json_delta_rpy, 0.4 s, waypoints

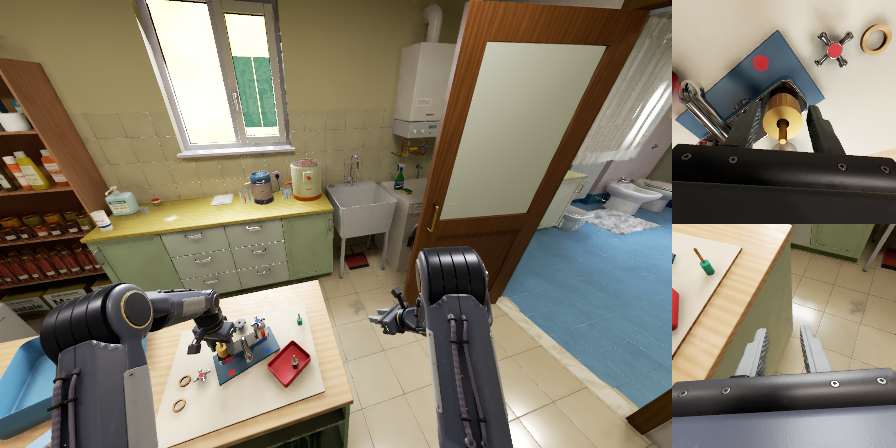R 561 -225 140, 64 43 -64, 56 -83 0, 34. L 544 303 87, 0 0 -100, 25 97 0, 49. Base. Camera 63 -12 822, 85 -12 -51, -13 -99 0

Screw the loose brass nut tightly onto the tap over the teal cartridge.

{"right": {"position": {"x": -0.1, "y": -0.1, "z": 0.0}, "rotation": {"roll": -0.1, "pitch": 0.5, "yaw": -0.4}}, "left": {"position": {"x": -0.5, "y": -0.1, "z": 0.2}, "rotation": {"roll": 0.1, "pitch": 0.1, "yaw": 50.3}}}
